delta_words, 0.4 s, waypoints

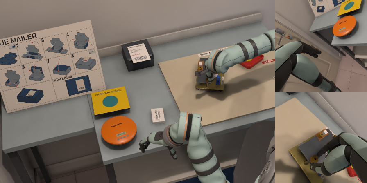R 194 1155 1182, 0 100 0, -5 0 100, 10, tips 13 23 104, 13 56 105, 5 37 62. L -16 1028 740, 0 100 0, 92 0 -40, 81, tips 13 10 103, 18 -89 104, 3 -89 105. Base. Camera 1222, -6 71 70, 100 8 0

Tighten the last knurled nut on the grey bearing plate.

R up 1 near 1 tipaway 0 open 10t500491500i500509500m500500500 L right 0 tipaway 0 B500500500
